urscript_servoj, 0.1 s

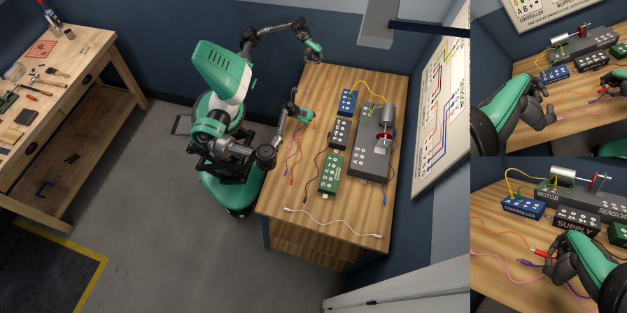R joints 106 12 -97 107 51 -65 117, 456 184 54, -4 48 -88, 100 1 -4, 0, tips 17 38 106, 19 56 108, 6 44 65, -10 42 58, -22 41 53. L joints 111 103 -68 115 105 -79 27, 417 395 228, 0 -34 -94, -100 -8 3, 9, tips 17 -30 106, 18 -64 108, 7 -43 74, -10 -40 66, -22 -39 60. Torso joints 183. Base. Camera 558 -827 1347, -26 43 -86, 93 34 -11
servoj([1.8493, 0.2011, -1.6973, 1.8673, 0.8845, -1.1274, 2.0407]) # right
rq_move(255) # right
set_thumb([0.017, 0.038, 0.106]) # right
set_index([0.019, 0.056, 0.108]) # right
set_middle([0.006, 0.044, 0.065]) # right
set_ring([-0.010, 0.042, 0.058]) # right
set_little([-0.022, 0.041, 0.053]) # right
servoj([1.9316, 1.7977, -1.1935, 2.0152, 1.8369, -1.3714, 0.4768]) # left
rq_move(232) # left
set_thumb([0.017, -0.030, 0.106]) # left
set_index([0.018, -0.064, 0.108]) # left
set_middle([0.007, -0.043, 0.074]) # left
set_ring([-0.010, -0.040, 0.066]) # left
set_little([-0.022, -0.039, 0.060]) # left
set_torso([0.183])
set_base([0.000, 0.000, 0.0000])

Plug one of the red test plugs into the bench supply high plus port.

servoj([1.8549, 0.1957, -1.6977, 1.8540, 0.9028, -1.1242, 2.0117]) # right
set_thumb([0.018, 0.041, 0.104]) # right
set_index([0.019, 0.054, 0.106]) # right
set_little([-0.021, 0.041, 0.053]) # right
set_thumb([0.018, -0.029, 0.106]) # left
set_index([0.017, -0.064, 0.108]) # left
set_middle([0.007, -0.043, 0.073]) # left
set_little([-0.021, -0.039, 0.060]) # left
set_base([0.000, 0.000, -0.0001])
